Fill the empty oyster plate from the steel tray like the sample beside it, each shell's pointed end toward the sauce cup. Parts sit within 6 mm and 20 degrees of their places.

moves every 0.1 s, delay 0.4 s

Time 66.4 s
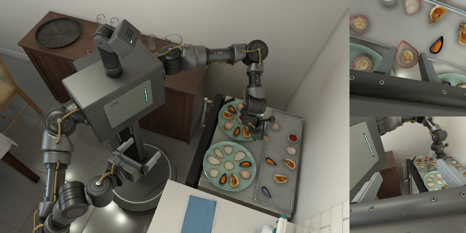C558 R470706355557524579582483446110e390737291 L612799406554580474456501410046e587709477

L471502494499534500500
L471502495499534501500
L470503496499534501500
L470503497500534501500
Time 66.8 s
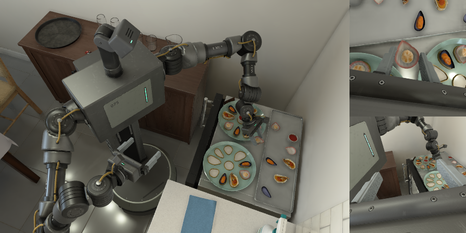C558 R470706355557524579582483446110e390737291 L601799404537580454421501438046e583711491

L470503497500534500500
L471503498500533500500
L471503498500533500500
L471504498500533501500
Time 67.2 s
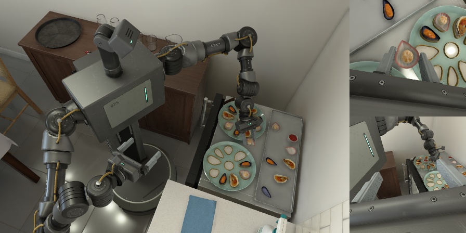C558 R470706355557524579582483446110e390737291 L591799403516580442404500473046e580711497

L471505499500534501500
L473506500500531500500
L477505501500527500500
L486504501500517500500
